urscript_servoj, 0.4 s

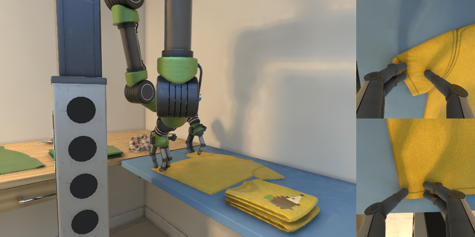R joints -66 -4 88 29 -54 130, 208 161 818, 1 0 -100, 25 -97 0, 29, tips 0 -23 145, 12 23 146, -12 22 146. L joints 22 6 76 39 -89 79, 479 305 818, 0 0 -100, 25 -97 0, 34, tips 0 26 146, 12 -26 146, -12 -25 147. Torso joints 754. Base. Camera -177 -701 1133, 48 87 -12, 88 -48 2
servoj([-1.1437, -0.0755, 1.5274, 0.5125, -0.9382, 2.2660]) # right
rq_move(197) # right
set_thumb([0.000, -0.023, 0.145]) # right
set_index([0.012, 0.023, 0.146]) # right
set_middle([-0.012, 0.022, 0.146]) # right
servoj([0.3778, 0.1053, 1.3247, 0.6867, -1.5458, 1.3825]) # left
rq_move(186) # left
set_thumb([0.000, 0.026, 0.146]) # left
set_index([0.012, -0.026, 0.146]) # left
set_middle([-0.012, -0.025, 0.147]) # left
set_torso([0.754])
set_base([0.000, 0.000, 0.0000])

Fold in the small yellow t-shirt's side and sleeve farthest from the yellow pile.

servoj([-1.1312, -0.0880, 1.5334, 0.5250, -0.9373, 2.2466]) # right
rq_move(220) # right
set_thumb([0.000, -0.017, 0.145]) # right
set_index([0.012, 0.017, 0.146]) # right
set_middle([-0.012, 0.016, 0.146]) # right
servoj([0.3657, 0.1034, 1.3231, 0.6885, -1.5357, 1.3906]) # left
rq_move(213) # left
set_thumb([0.000, 0.019, 0.146]) # left
set_index([0.012, -0.019, 0.146]) # left
set_middle([-0.012, -0.018, 0.146]) # left
set_base([0.000, 0.000, -0.0001])
